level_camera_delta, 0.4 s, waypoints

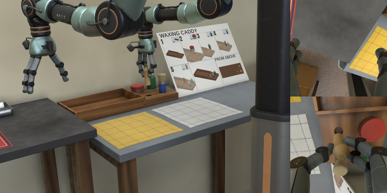R -10 387 1617, 1 100 0, -53 1 85, 9, tips 0 -14 144, 12 16 146, -12 9 144. L -322 304 1222, 0 100 0, 60 0 80, 126, tips 0 75 145, 12 -74 147, -12 -74 147. Base. Camera 510, -2 29 96, 100 5 0

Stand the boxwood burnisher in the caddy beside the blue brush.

R499515500501500501491t500514494i500482493m500494498 L500500500 B500500500
